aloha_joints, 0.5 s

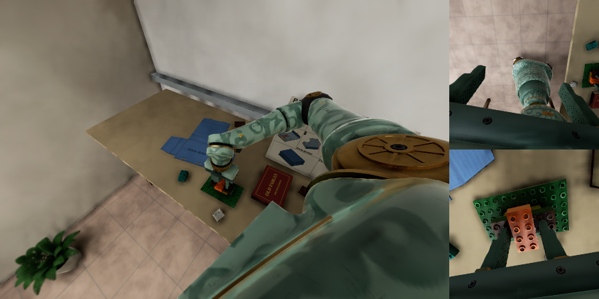R joints 70 57 -92 124 -145 93 113, 359 -237 64, 0 0 -100, -94 -33 0, 42. L joints 140 38 -112 94 162 -116 89, 469 203 439, 0 -1 -100, 0 -100 1, 110. Torso joints 320. Base. Head -41 49. Camera 132 -52 593, 50 -44 -75, -66 -75 0
[2.450, 0.659, -1.948, 1.637, 2.819, -2.017, 1.560, 1.00, 1.216, 1.001, -1.606, 2.162, -2.533, 1.623, 1.965, 0.38, 0.320, 0.000, 0.000, 0.000, -0.720, 0.849]

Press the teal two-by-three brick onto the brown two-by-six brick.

[2.449, 0.659, -1.948, 1.637, 2.819, -2.017, 1.560, 1.00, 1.357, 0.846, -1.543, 2.198, -2.476, 1.839, 2.008, 0.38, 0.320, 0.000, 0.000, 0.000, -0.720, 0.849]
